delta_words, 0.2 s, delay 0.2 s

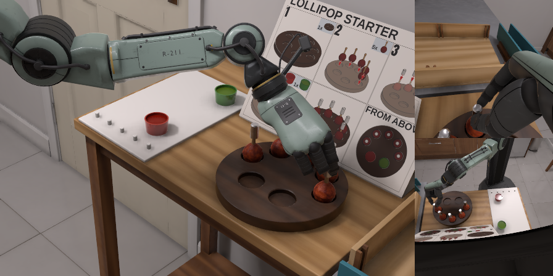R 228 660 910, 45 88 14, 30 0 -95, 7, tips 20 36 149, 22 70 151, 8 53 80, -13 50 72. Camera 1602, 1 56 83, 100 -2 0

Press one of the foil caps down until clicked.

R left 14 up 25 away 3 cw 1 open 13t500493500i499511499m500501505r500499506
